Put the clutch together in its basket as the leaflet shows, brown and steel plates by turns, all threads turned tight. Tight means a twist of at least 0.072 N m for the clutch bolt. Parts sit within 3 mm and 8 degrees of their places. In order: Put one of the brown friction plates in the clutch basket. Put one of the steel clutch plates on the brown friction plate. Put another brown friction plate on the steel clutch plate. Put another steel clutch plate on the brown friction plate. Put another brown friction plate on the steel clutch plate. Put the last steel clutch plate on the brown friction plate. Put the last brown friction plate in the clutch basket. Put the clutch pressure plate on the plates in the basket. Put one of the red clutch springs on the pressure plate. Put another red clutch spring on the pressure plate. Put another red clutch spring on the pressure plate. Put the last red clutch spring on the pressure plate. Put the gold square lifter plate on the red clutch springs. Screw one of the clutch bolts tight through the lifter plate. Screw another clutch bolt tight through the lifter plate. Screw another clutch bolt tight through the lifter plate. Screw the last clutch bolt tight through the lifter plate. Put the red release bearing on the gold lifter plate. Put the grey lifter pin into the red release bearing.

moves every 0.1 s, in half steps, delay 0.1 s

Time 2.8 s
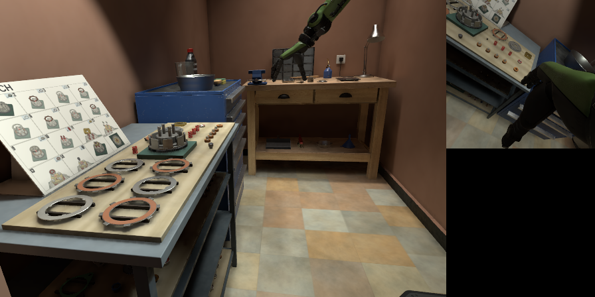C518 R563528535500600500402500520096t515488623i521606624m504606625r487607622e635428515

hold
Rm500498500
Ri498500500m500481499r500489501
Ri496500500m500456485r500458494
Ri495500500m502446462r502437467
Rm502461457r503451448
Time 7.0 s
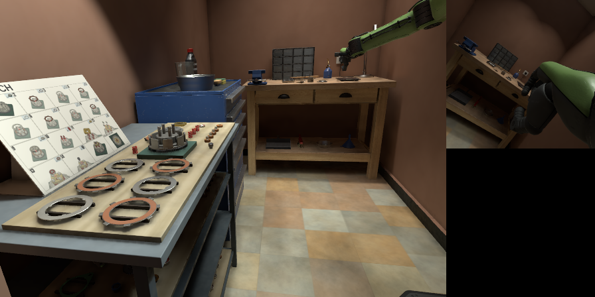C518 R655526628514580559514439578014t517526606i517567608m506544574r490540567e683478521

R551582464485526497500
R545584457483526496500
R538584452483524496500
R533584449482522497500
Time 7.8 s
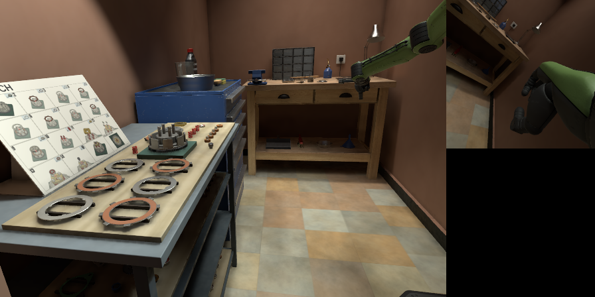C518 R674565605536590526543460581014t517526606i517567608m506544574r490540567e676501512

R503574429478516495500
R498572426478516495500
R494568421476514494500
R490566420476514494500
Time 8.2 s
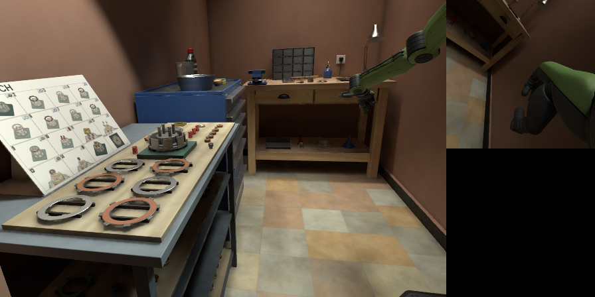C518 R674580591540591508551470581014t517526606i517567608m506544574r490540567e672506508

R485562418475512495500
R480558415475512495500
R476554413475510495500
R473550413475510495500
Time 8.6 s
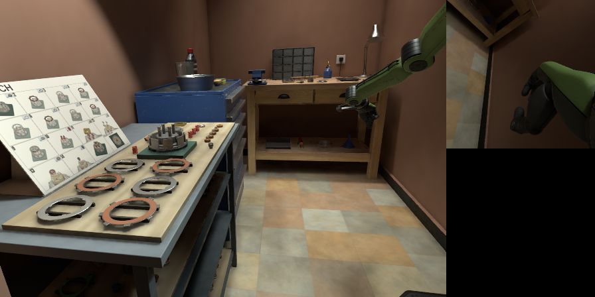C518 R671593572544589488557483580014t517526606i517567608m506544574r490540567e665513503

R471546410475508495500
R468542409474506494500
R465538406474506494500
R462532406474506494500
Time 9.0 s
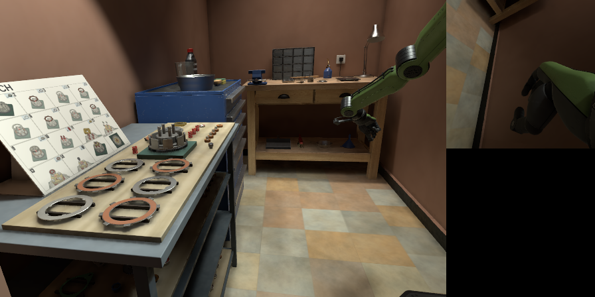C518 R665604552546583469561496579014t517526606i517567608m506544574r490540567e657518497

R460528406474504494500
R458522407474504494500
R457518406474502494500
R455514404472502495500
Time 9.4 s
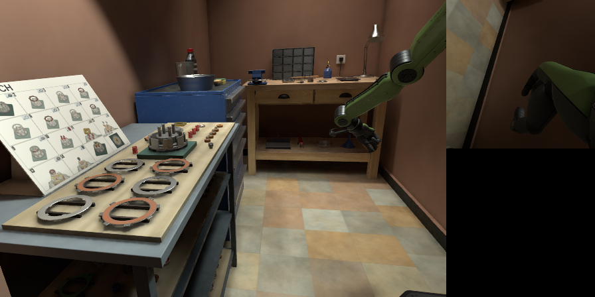C518 R656610531549573452564508576014t517526606i517567608m506544574r490540567e648521490

R455510404471502493500
R453504404474500494500
R453498404474498494500
R453494404472498492500
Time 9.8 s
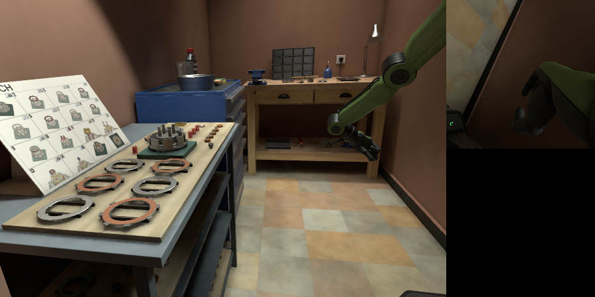C518 R647611510551559438565520573014t517526606i517567608m506544574r490540567e639523483

R454488405472498492500
R452484407472496492500
R452480407472494492500
R454474408472494492500
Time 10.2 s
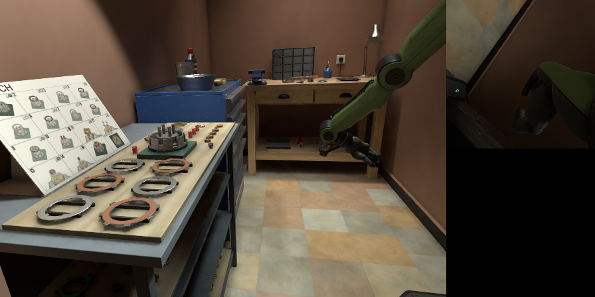C518 R636609489556542429565531569014t517526606i517567608m506544574r490540567e630523475

R454468408472494492500
R455464410472492492500
R456460411472492492500
R460456413474490491500
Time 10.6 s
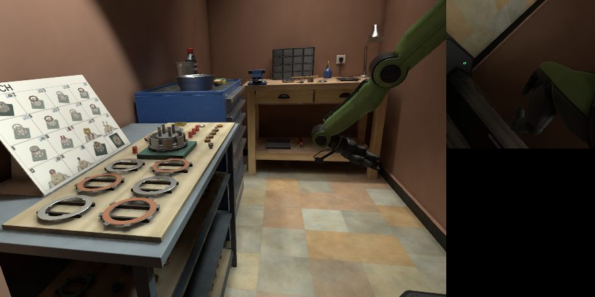C518 R626602469562524425563542565014t517526606i517567608m506544574r490540567e620521467

R465458428478490493500
R478466446482492494500
R487476469489496496500
R494490490
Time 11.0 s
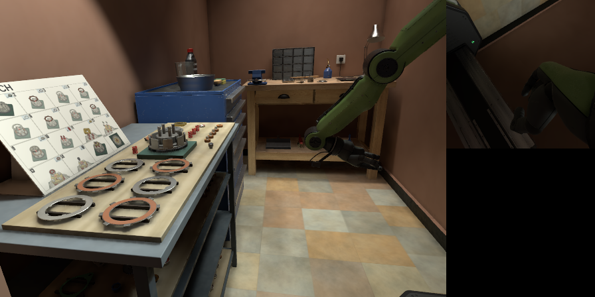C518 R619593453568507427562549562014t517526606i517567608m506544574r490540567e612516459

hold
hold
hold
hold
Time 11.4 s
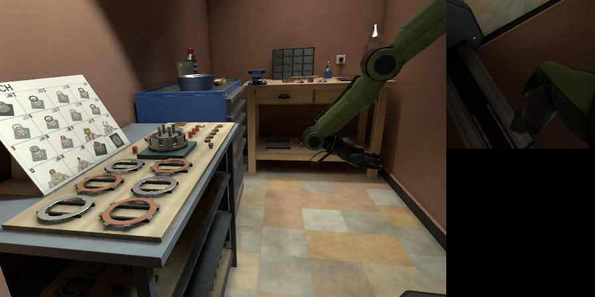C518 R618591451568506427562550561014t517526606i517567608m506544574r490540567e611515458

hold
R500504500e503508500
R500512500e503514500
R502518499e500520500
R500524500e500524500
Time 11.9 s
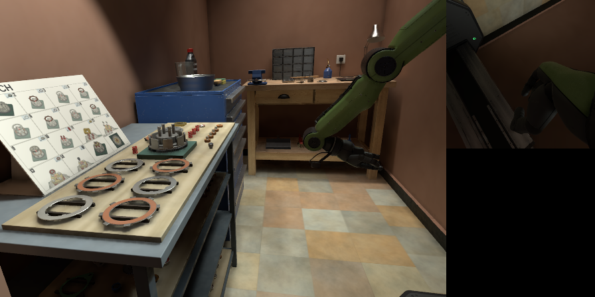C518 R618593451568506427562550561014t517526606i517567608m506544574r490540567e611517458

R500530500e500532500
R500538500e507544499
R499544498e515556496
R499550498e519560494
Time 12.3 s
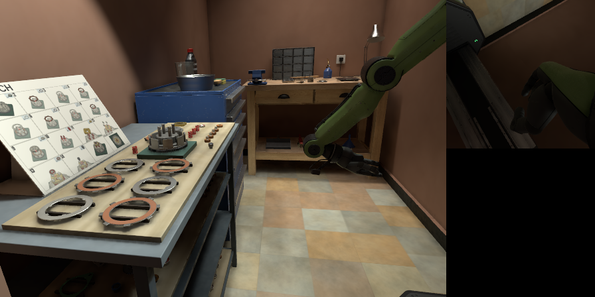C518 R618599451568506427562549561014t517526606i517567608m506544574r490540567e612524458

R500552500e513556497
R498550501e504548499
R498548501e500544500
R498548501e500544500
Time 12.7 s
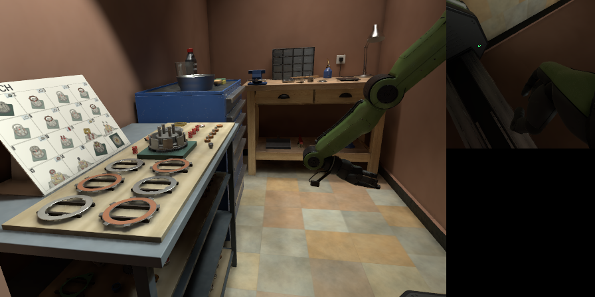C518 R618610451568506427561550562014t517526606i517567608m506544574r490540567e614536457

R498548501e503546500
R499548498e502546499
R499546498e500544500
R497546500e500544500
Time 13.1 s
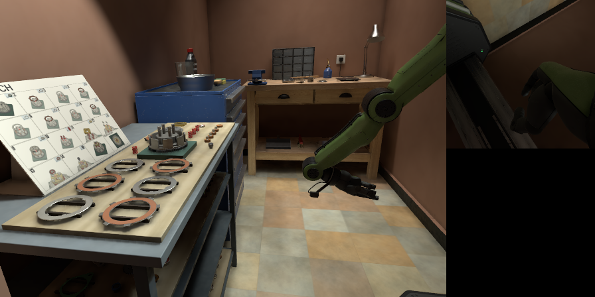C518 R618620451568507427561550562014t517526606i517567608m506544574r490540567e614546457

R498546501e500544500
R498548501e500544500
R498548501e502546499
R497548500e502546499
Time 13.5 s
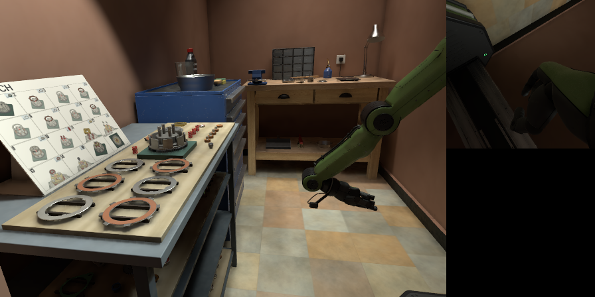C518 R618630451568506427561550562014t517526606i517567608m506544574r490540567e614556458

R499548498e502546499
R499546498e500544500
R498546501e500544500
R498546501e500544500
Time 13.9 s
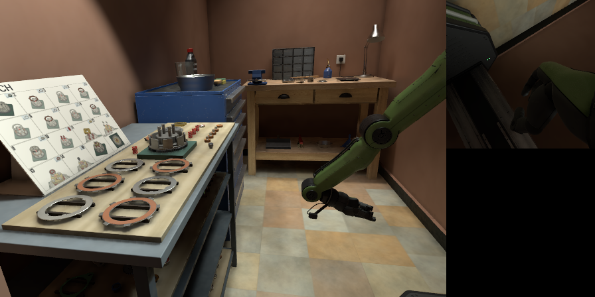C518 R618640451568507427561550562014t517526606i517567608m506544574r490540567e614566457

R498546501e500544500
R499548498e500544500
R497546500e500544500
R498548501e503546500
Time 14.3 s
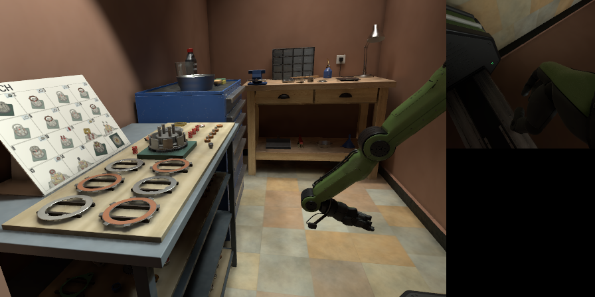C518 R618650451568506427561550562014t517526606i517567608m506544574r490540567e614576458

R498548501e503546500
R500548500e502546499
R499548498e500544500
R499546498e500544500
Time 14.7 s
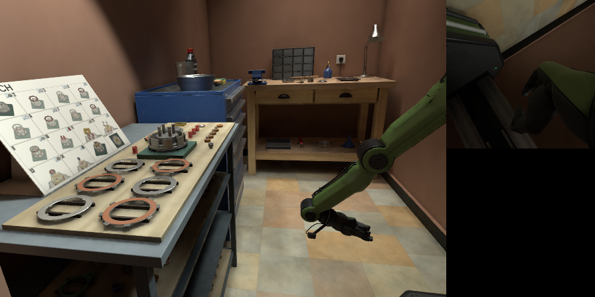C518 R618660451568507427561550562014t517526606i517567608m506544574r490540567e614586457

R497546500e500544500
R498546501e500544500
R498548501e500544500
R498548501e500544500
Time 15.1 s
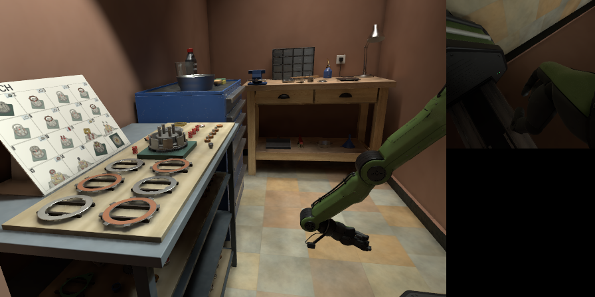C518 R618670451568506427561550562014t517526606i517567608m506544574r490540567e614596457

R498544501e498542501
R500538500e484530503
R499530498e475514505
R497522500e484512503
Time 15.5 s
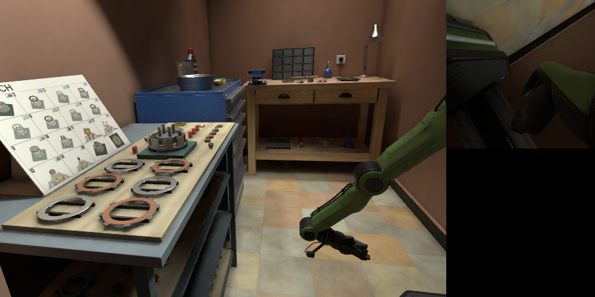C518 R618680451568506427562549561014t517526606i517567608m506544574r490540567e611605458

R500516500e498514501
Re503510500
hold
hold
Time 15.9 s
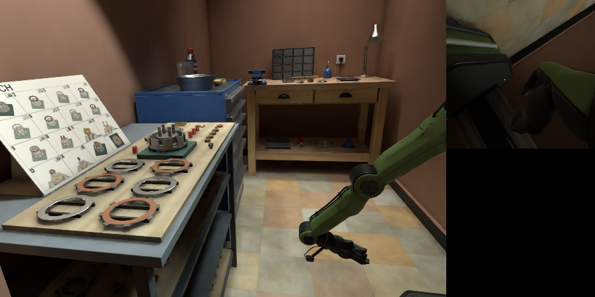C518 R618683451568506427562550561014t517526606i517567608m506544574r490540567e611607458

R502502499e500504500
R500508500e500508500
R500514500e500516500
R500522500e500522500
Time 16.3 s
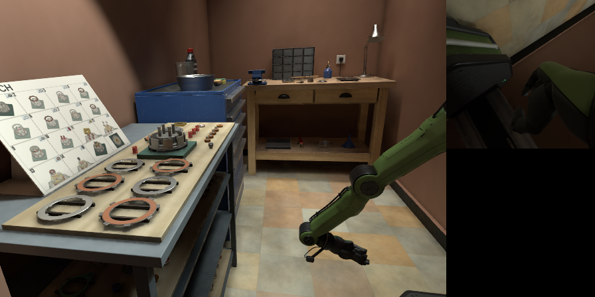C518 R618684451568506427562550561014t517526606i517567608m506544574r490540567e611607458

R500528500e500528500
R500534500e500536500
R500540500e507546499
R500546500e519560494
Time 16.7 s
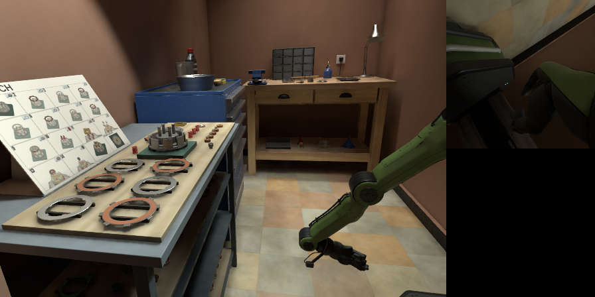C518 R618690451568506427562550561014t517526606i517567608m506544574r490540567e611613458

R499552498e522564495
R500552500e513556497
R498548501e503546500
R498548501e500544500
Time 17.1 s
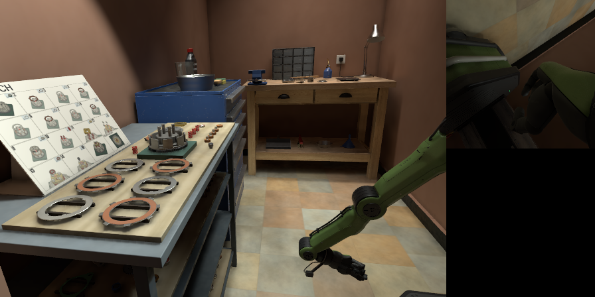C518 R618701451568506427561550562014t517526606i517567608m506544574r490540567e614626457

R499548498e502544499
R500548500e500544500
R498548501e502546499
R498548501e503546500
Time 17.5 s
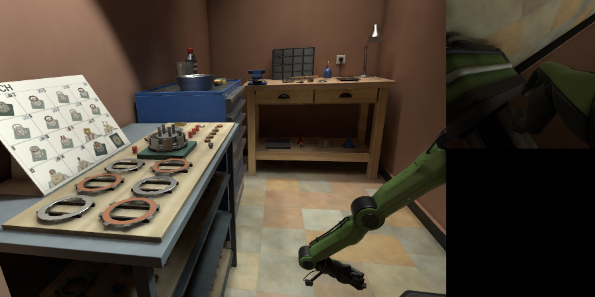C518 R618711451568506427561550562014t517526606i517567608m506544574r490540567e614636457

R499548498e502544499
R497548500e500544500
R497548500e500544500
R498544501e500544500
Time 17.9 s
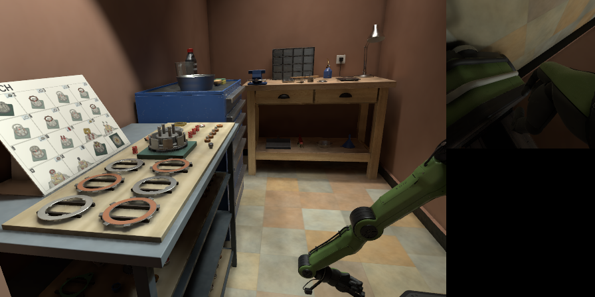C518 R618722451568507427561550562014t517526606i517567608m506544574r490540567e614646457

R498546501e500544500
R498548501e500544500
R500548500e502546499
R497548500e502546499
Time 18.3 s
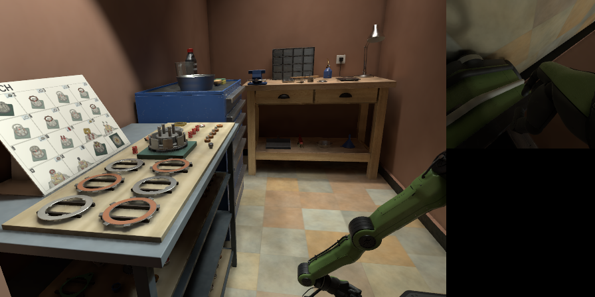C518 R618731451568507427561550562014t517526606i517567608m506544574r490540567e614656458

R497548500e502546499
R500548500e502544499
R500548500e500544500
R498546501e500544500
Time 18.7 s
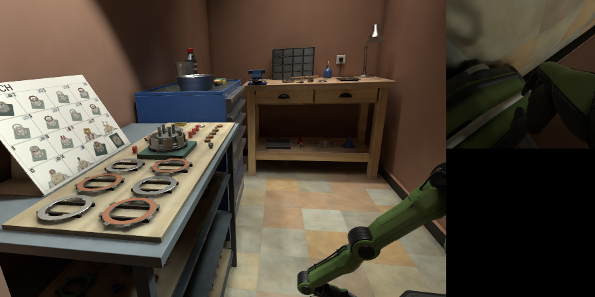C518 R619742451568507427561550562014t517526606i517567608m506544574r490540567e615666457

R497544500e500544500
R497546500e502544499
R500548500e502546499
R500548500e502546499
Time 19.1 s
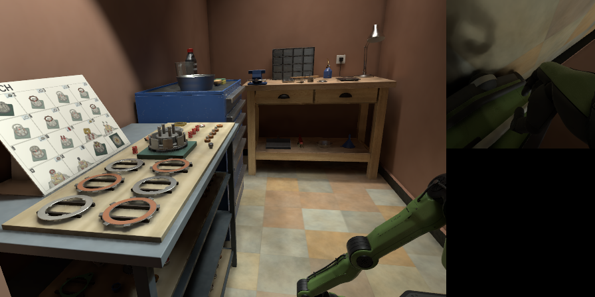C518 R618751451568506427561550562014t517526606i517567608m506544574r490540567e614676457

R498546501e500544500
R497546500e500544500
R498548501e502544499
R500548500e500544500
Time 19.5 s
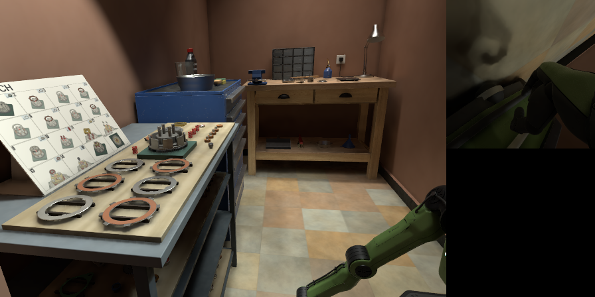C518 R618761451568506427561550562014t517526606i517567608m506544574r490540567e614686457

R500546500e500542500
R497540500e493538501
R497534500e474518506
R500528500e478512505
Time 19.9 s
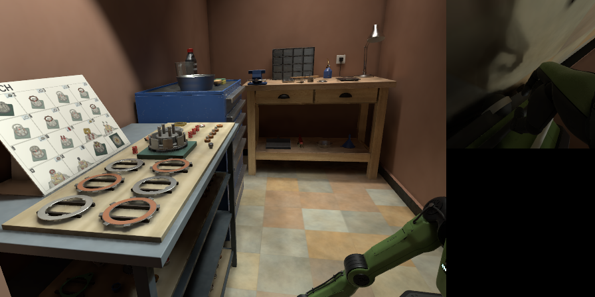C518 R618771451568506427561549561014t517526606i517567608m506544574r490540567e614696458

R500520500e494516502
R500512500e503514500
R500506500e502508499
hold
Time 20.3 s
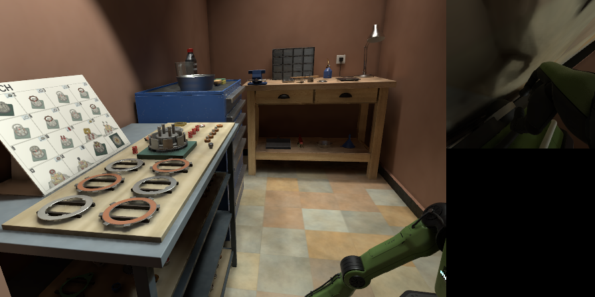C518 R618774451568506427562550561014t517526606i517567608m506544574r490540567e611698458

hold
hold
R511500522499502498500
R523498549499504498500
R532496572499506498500
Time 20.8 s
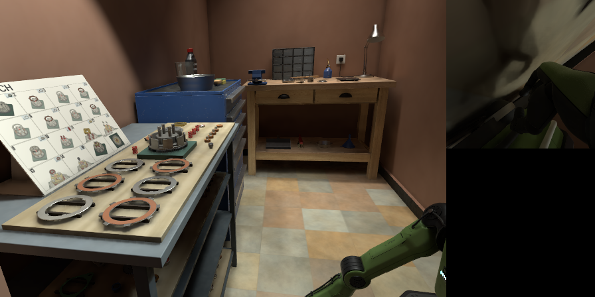C518 R619774453568505427562549561014t517526606i517567608m506544574r490540567e611699459

R539494583499506498500
R547494589497506497500
R548490588499506498500
R550488586499506498500
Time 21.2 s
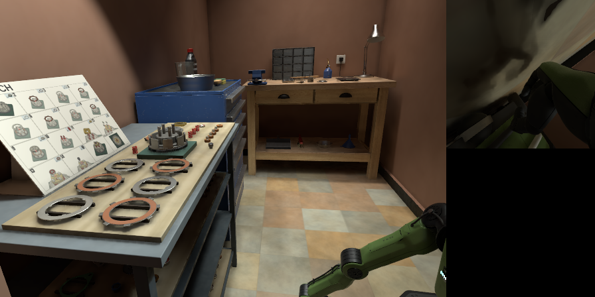C518 R627773470564503424566549557014t517526606i517567608m506544574r490540567e616698470

R551484585499506498500
R551482582499506498500
R549478576499504498500
R540482560499504498500
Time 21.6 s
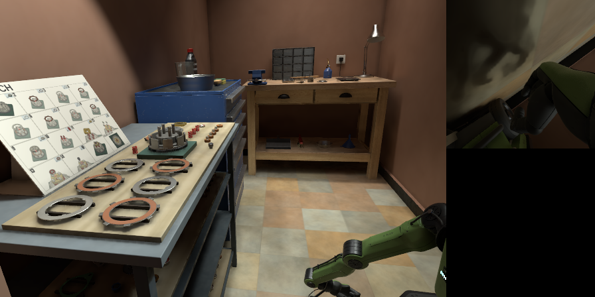C518 R638769488560502420569549553014t517526606i517567608m506544574r490540567e622696482

R529486541
R512492521
hold
R500500500
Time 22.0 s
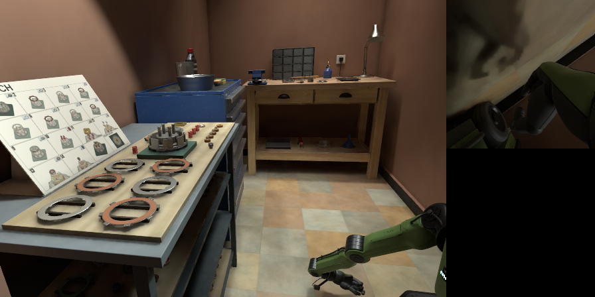C518 R645766498559501419570549552014t517526606i517567608m506544574r490540567e627696487

hold
hold
R500496500
R500490500e500490500
R500482500e498482501
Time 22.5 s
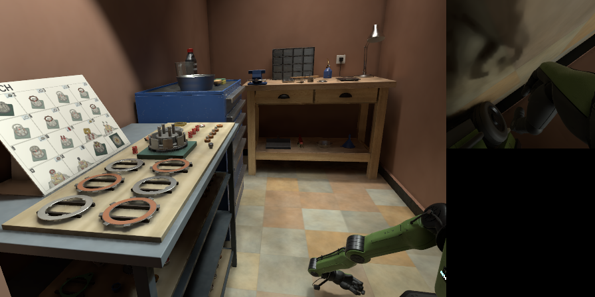C518 R645766498559501419570549552014t517526606i517567608m506544574r490540567e627696487

R500476500e498474501
R500468500e500466500
R502462499e500460500
R502454499e498456501
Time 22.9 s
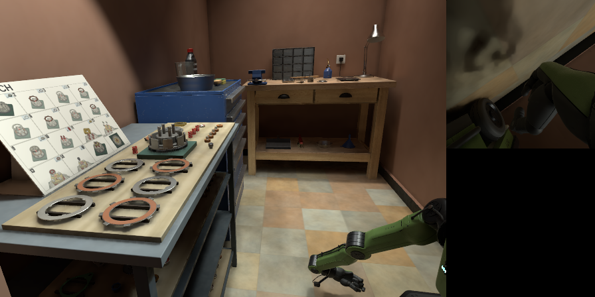C518 R645761498559501419570549552014t517526606i517567608m506544574r490540567e627691487

R502450499e497452503
R500444500e495450504
R500446500e497452503
R502450499e498454501
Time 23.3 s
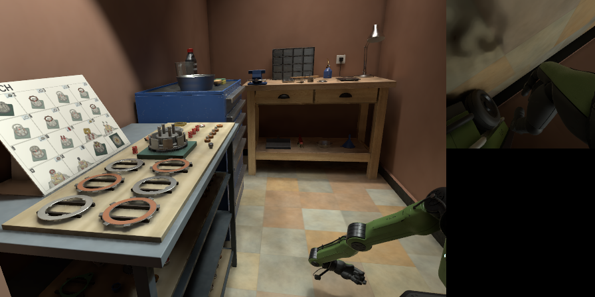C518 R645750498558500419571549551014t517526606i517567608m506544574r490540567e626680487

R502452499e498454501
R500452497e500456500
R500454497e500456500
R503450497e498454501
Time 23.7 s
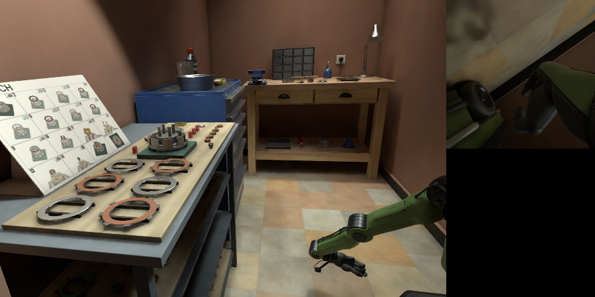C518 R644740498558500419571549551014t517526606i517567608m506544574r490540567e626670488

R502450499e498454501
R502450499e498454501
R503454497e500456500
R502454499e500456500
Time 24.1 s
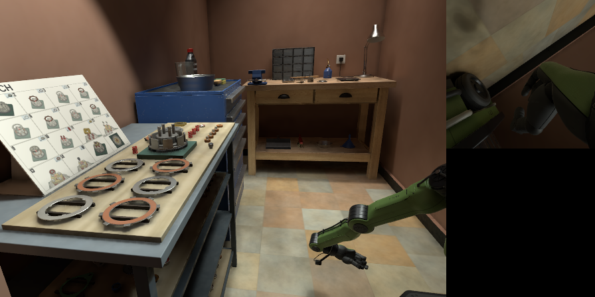C518 R644730498558500419571549551014t517526606i517567608m506544574r490540567e626660488

R500452497e500456500
R500450497e498454501
R502450499e498454501
R502452499e498454501
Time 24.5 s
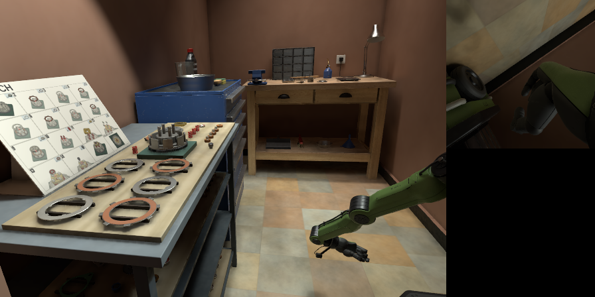C518 R644720498558500419571549551014t517526606i517567608m506544574r490540567e626650487

R502452499e498454501
R502452499e498454501
R502452499e500456500
R502452499e500456500
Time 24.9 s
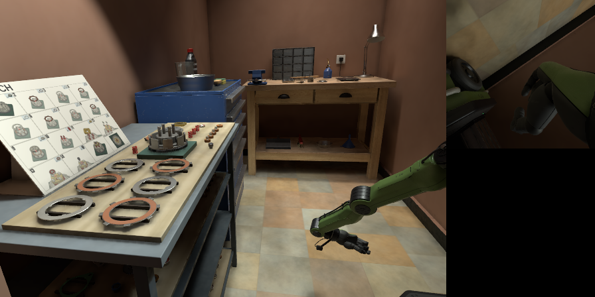C518 R644710498558500419571549551014t517526606i517567608m506544574r490540567e626640488

R503452497e498454501
R500454497e498456501
R500452497e500456500
R502450499e498454501
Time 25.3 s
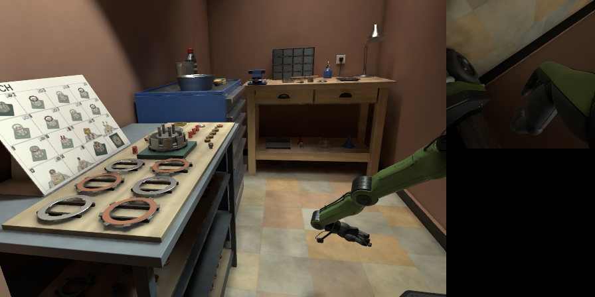C518 R644699498558500419571549551014t517526606i517567608m506544574r490540567e626628487

R502452499e498454501
R502452499e498454501
R502452499e500456500
R502452499e500456500
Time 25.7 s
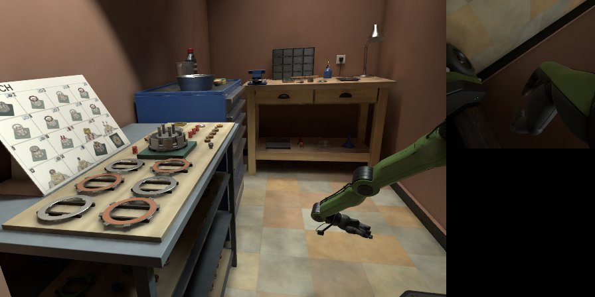C518 R644690498558500419571549551014t517526606i517567608m506544574r490540567e626620487

R502456499e500456500
R502462499e500458497
R502470499e500466497
R500478497e500478500
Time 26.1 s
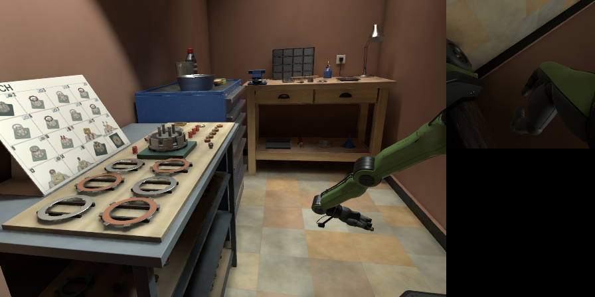C518 R645681498559501419570549552014t517526606i517567608m506544574r490540567e627611487

R499486498e500488500
hold
hold
hold
